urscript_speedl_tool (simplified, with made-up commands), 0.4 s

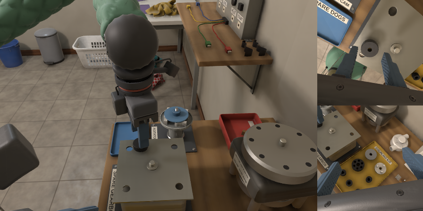R -39 248 107, 57 64 51, 81 -34 -48, 110. L -47 357 364, 0 100 0, 38 0 -93, 44. Camera 502, -1 61 79, 100 2 0

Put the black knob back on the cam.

right: speedl(in_tool([0.000, 0.000, 0.000, 0.00, 0.00, 0.00]), a=5)
right: rq_move(0)
left: speedl(in_tool([0.002, -0.004, 0.059, -0.02, -0.01, 0.00]), a=5)
left: rq_move(154)
